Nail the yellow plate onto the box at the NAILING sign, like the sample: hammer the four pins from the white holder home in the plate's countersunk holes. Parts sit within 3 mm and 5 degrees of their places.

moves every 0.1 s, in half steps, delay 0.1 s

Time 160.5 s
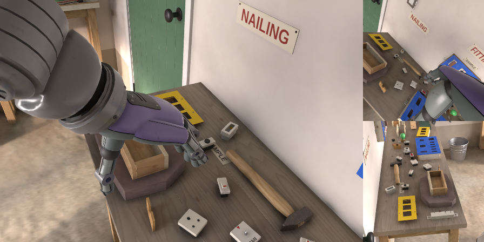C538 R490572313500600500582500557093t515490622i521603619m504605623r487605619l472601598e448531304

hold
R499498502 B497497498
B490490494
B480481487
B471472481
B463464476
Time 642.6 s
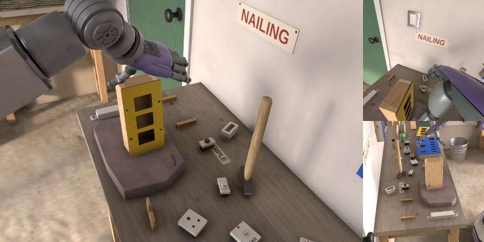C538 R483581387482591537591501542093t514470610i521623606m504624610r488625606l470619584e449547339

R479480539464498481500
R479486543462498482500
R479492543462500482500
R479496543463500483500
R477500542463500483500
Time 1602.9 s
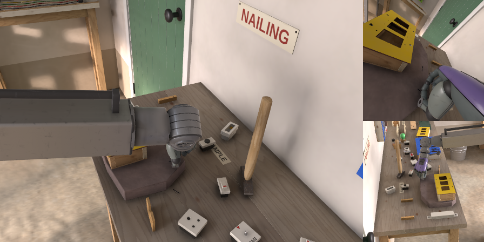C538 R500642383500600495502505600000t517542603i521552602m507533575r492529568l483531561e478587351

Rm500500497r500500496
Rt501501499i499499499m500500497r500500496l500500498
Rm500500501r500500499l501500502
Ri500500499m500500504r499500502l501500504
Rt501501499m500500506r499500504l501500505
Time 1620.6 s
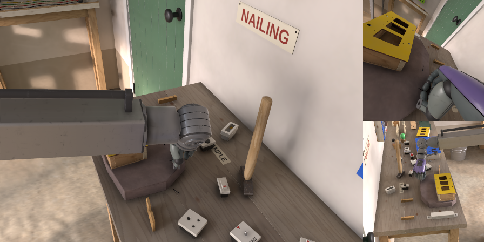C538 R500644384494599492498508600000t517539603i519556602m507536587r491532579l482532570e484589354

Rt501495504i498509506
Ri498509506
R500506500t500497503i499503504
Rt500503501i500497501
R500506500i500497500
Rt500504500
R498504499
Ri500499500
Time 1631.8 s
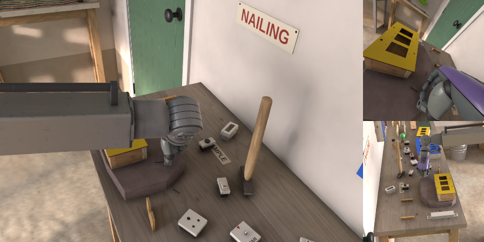C538 R494639382493599491497509600000t517538605i519556603m507534583r491531575l482531566e478584352

R488504497t500499499m499501502r500500502l500501502
R494500498m499501502l500501502
Rl500501502
Rm500501501l500500502
hold
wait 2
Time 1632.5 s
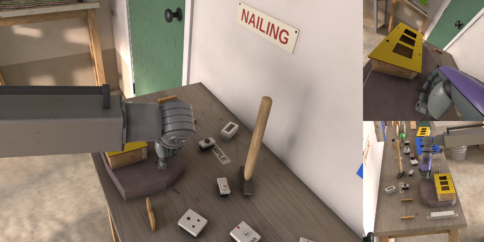C538 R491640381493599491497509600000t517536604i519560604m506536587r492532578l482532570e475585352

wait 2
R497504501
R498508503
R497512505
R499512504
R499506502
hold
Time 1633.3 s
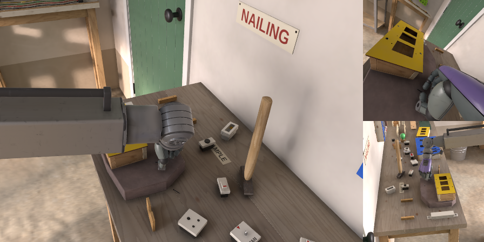C538 R491643382493599491497509600000t517536604i519560604m506536587r492532578l482532570e475587352

R498498499
R498498499
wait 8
R499500497
R499504497
R498506499
R498508499i500501500
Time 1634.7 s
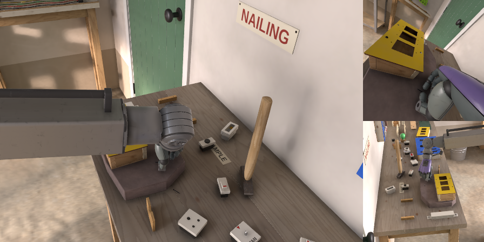C538 R491643382493599491497508600000t517536604i519560604m506536587r492532578l482532570e475588353

hold
Ri499502502
hold
Rt500500501
Ri499503503
Ri499503504
hold
R499502497i499504504
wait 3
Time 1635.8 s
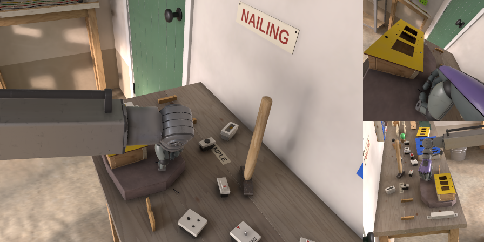C538 R491643382493599492497508600000t517536604i519559604m506536587r492532578l482532570e475588353

hold
Ri498505504
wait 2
Rt500501499i500500501
Rt501504498i501497498m500499498r500499498l500500499
Rt501506497i501494497m500498496r500499496l501499497
Rt501507497i501494497m500498496l502499496
Rm500498496r500499496l502500496
R498500499t499497501i499504502m500501503r500501502l500501502
R498502499t499496502m500501503l500500502
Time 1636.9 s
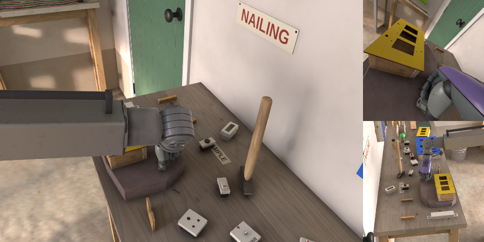C538 R491644382493599491497508600000t518542602i520554601m506534583r492530575l483531566e475588353

R498504499l500500504
R498506499t500497502i499504503m500502502l500501502
Rt500497503i499504504l500501502
R498504499i499505504m500501501
Rt500496504i499506505
Rl500500501
Ri498507505
Rt500495504i498507505
Ri498508505
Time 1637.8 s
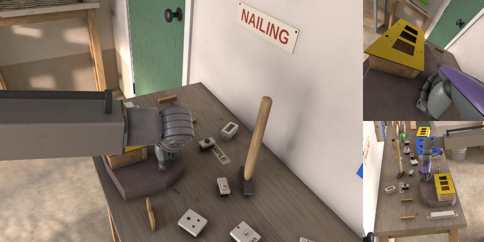C538 R491644382493599492497508600000t518539603i519556602m506536587r492532578l482532570e475588353

Rt500495504
Rt500498503i499502503
Rt500502501i500498500
R498506499t500503501i500497500
R498504499
Rt500503501
R500504500i500499500
hold
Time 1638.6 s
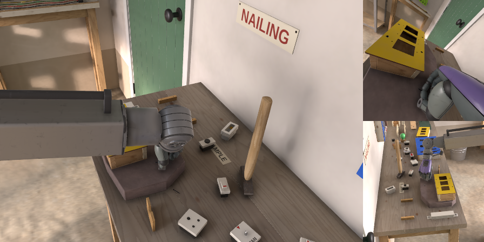C538 R491644382493599491497508600000t517541603i520554603m506536587r492532578l482532570e475588352

hold
Rt500502501
Rt500498500
Rt501501499i501497498m500499498r500499498l500500499
Rt501503498i501494497m500498496r500499496l501499496
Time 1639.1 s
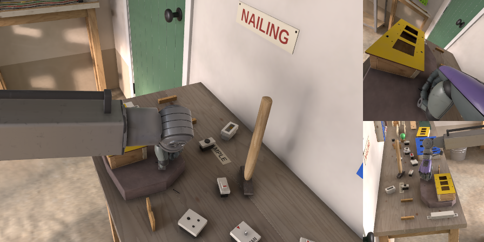C538 R491644382493599491497508600000t517541603i520553602m506536587r492532578l482532570e475588352

Rt501505498i501494497m500498496l502499496
Ri501495497m500498496r500499496l502500496
Rt501505498m500498496r500499496l502500496
R498504499m500499496r500499496l501499496
Ri501495497m500499496r500499496l501499496
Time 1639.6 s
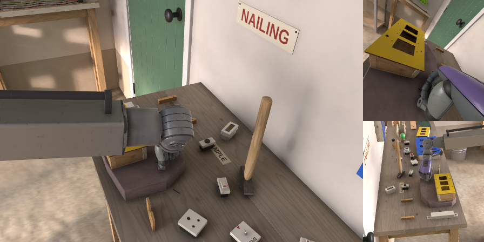C538 R491644382493599491497508600000t518542602i520551602m507533580r492530573l484531564e475588352

Rm500499496r500499496l500499496
Rm500499496r500499496
Rm500499496r500499496l500500498
Rm500499496r500499496l500501498
hold
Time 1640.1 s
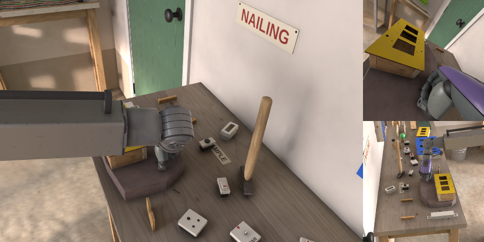C538 R491644382493599491497508600000t518542602i520551602m507532574r492529568l484530558e475589352

Rm500500497r500500496
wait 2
R498500499m500501498r500501498
hold
R498496499
R498492499
R500490500
R500490500
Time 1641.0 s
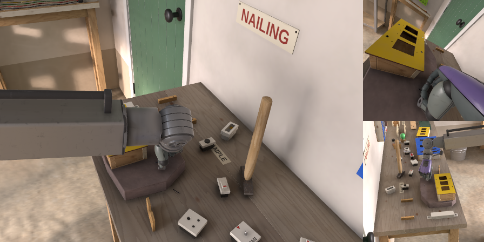C538 R491643382493599491497509600000t518542602i520551602m507532570r492529564l483531557e475588352

R498492499
hold
hold
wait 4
R502488501
R506478502
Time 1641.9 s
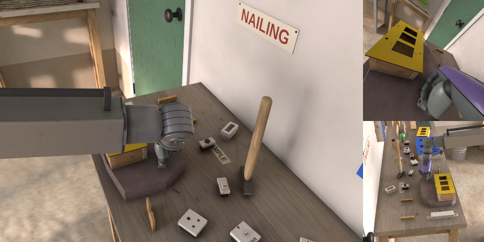C538 R491642382493599491497509600000t518542602i520551602m507532570r492529564l483531557e475587353

R508470503
R508474503
R503482502
hold
hold
